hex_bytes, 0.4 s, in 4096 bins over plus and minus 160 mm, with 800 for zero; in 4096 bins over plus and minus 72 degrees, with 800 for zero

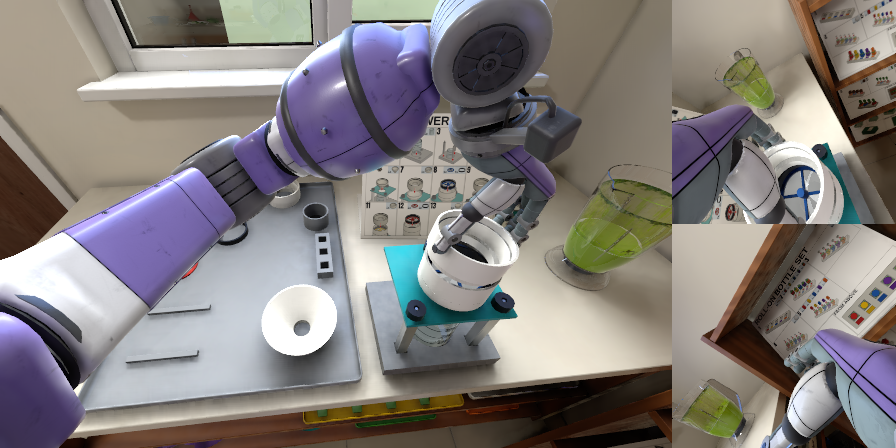R 355 407 -59, 21 0 98, 98 0 -21, 96, tips 15 -12 123, 21 106 124, 4 106 125, -13 107 122. L 181 240 224, -12 99 -7, -95 -14 -27, 96, tips 15 13 122, 21 -99 126, 4 -98 125, -12 -95 121. Base. Head 24 43. Camera 501, 0 69 73, 100 0 0

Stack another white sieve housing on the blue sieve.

8008008008008008000008008008008008008008008008008008008008007CC8118177FA8012A58188077FE7F17F17F9800800800800800800800800800800800
